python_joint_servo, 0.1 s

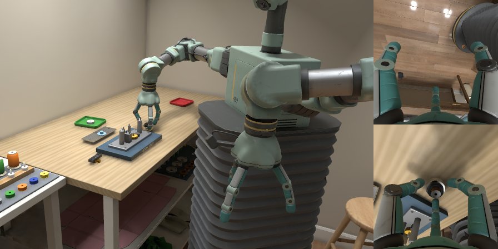R joints 96 83 -109 128 -126 94 48, 329 -403 33, 0 0 -100, -86 51 0, 54, tips 0 -35 147, 30 18 147, -31 17 147. L joints 15 112 -13 131 -100 93 -84, 280 428 176, 0 0 -100, 0 -100 0, 142, tips 0 82 147, 71 -41 147, -71 -41 147. Torso joints 304. Base. Camera 599 954 555, -29 -89 -35, -96 29 6
right.servo_j([1.677, 1.450, -1.907, 2.228, -2.201, 1.648, 0.833])
right.gripper.move(0.054)
right.move_thumb(0.000, -0.035, 0.147)
right.move_index(0.030, 0.018, 0.147)
right.move_middle(-0.031, 0.017, 0.147)
left.servo_j([0.256, 1.954, -0.232, 2.294, -1.746, 1.624, -1.460])
left.gripper.move(0.142)
left.move_thumb(0.000, 0.082, 0.147)
left.move_index(0.071, -0.041, 0.147)
left.move_middle(-0.071, -0.041, 0.147)
torso.move(0.304)
base.move(0.000, 0.000, 0.000)

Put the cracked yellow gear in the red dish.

right.servo_j([1.776, 1.435, -1.834, 2.251, -2.159, 1.819, 0.794])
right.gripper.move(0.052)
right.move_thumb(0.000, -0.034, 0.147)
right.move_index(0.029, 0.017, 0.147)
right.move_middle(-0.030, 0.017, 0.147)
left.servo_j([0.256, 1.953, -0.233, 2.294, -1.747, 1.624, -1.460])
